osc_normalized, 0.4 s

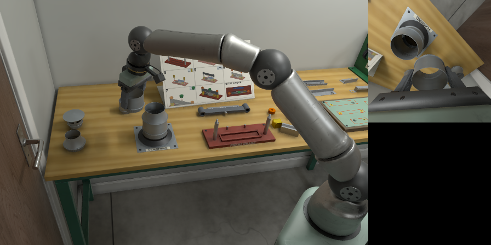R 715 143 185, 21 2 -98, -9 100 0, 72. Base. Camera 85 750 777, 45 -65 -62, -80 -60 5

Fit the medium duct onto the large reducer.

[-0.212, -0.336, -0.013, 0.000, 0.000, 0.000, -0.13, 0.000, 0.000, 0.000]
